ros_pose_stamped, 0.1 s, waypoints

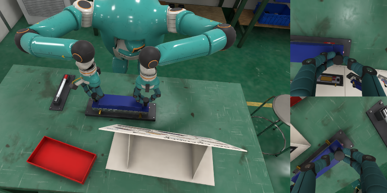R 512 -109 110, 0 -1 -100, -61 -79 0, 19, tips 0 -18 145, 12 18 146, -12 17 146. L 511 110 108, 0 2 -100, -2 100 2, 19, tips 0 19 145, 12 -16 146, -12 -18 146. Base. Camera 971 96 757, -59 1 -81, -6 100 6
right_pose: {position: {x: 0.5120, y: -0.1087, z: 0.1100}, orientation: {x: 0.946, y: -0.323, z: 0.002, w: 0.002}}
right_gripper: {position: 0.0187}
right_thumb: {thumb_x: 0.0000, thumb_y: -0.0182, thumb_z: 0.1450}
right_index: {index_x: 0.0115, index_y: 0.0178, index_z: 0.1462}
right_middle: {middle_x: -0.0115, middle_y: 0.0174, middle_z: 0.1464}
left_pose: {position: {x: 0.5106, y: 0.1103, z: 0.1079}, orientation: {x: -0.009, y: 1.000, z: 0.008, w: 0.000}}
left_gripper: {position: 0.0185}
left_thumb: {thumb_x: 0.0000, thumb_y: 0.0186, thumb_z: 0.1451}
left_index: {index_x: 0.0115, index_y: -0.0157, index_z: 0.1455}
left_middle: {middle_x: -0.0115, middle_y: -0.0183, middle_z: 0.1464}
base: {forward: 0.0000, left: 0.0000, turn_left: 0.000}

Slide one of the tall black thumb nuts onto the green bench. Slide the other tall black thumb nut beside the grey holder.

right_pose: {position: {x: 0.5122, y: -0.1086, z: 0.1105}, orientation: {x: 0.948, y: -0.317, z: 0.003, w: 0.002}}
right_gripper: {position: 0.0046}
right_thumb: {thumb_x: 0.0000, thumb_y: -0.0027, thumb_z: 0.1387}
right_index: {index_x: 0.0115, index_y: 0.0081, index_z: 0.1425}
right_middle: {middle_x: -0.0115, middle_y: 0.0070, middle_z: 0.1424}
left_pose: {position: {x: 0.5106, y: 0.1095, z: 0.1092}, orientation: {x: -0.015, y: 1.000, z: 0.004, w: 0.000}}
left_gripper: {position: 0.0044}
left_thumb: {thumb_x: 0.0000, thumb_y: 0.0032, thumb_z: 0.1395}
left_index: {index_x: 0.0115, index_y: -0.0075, index_z: 0.1428}
left_middle: {middle_x: -0.0115, middle_y: -0.0065, middle_z: 0.1426}
base: {forward: 0.0000, left: -0.0002, turn_left: 0.000}
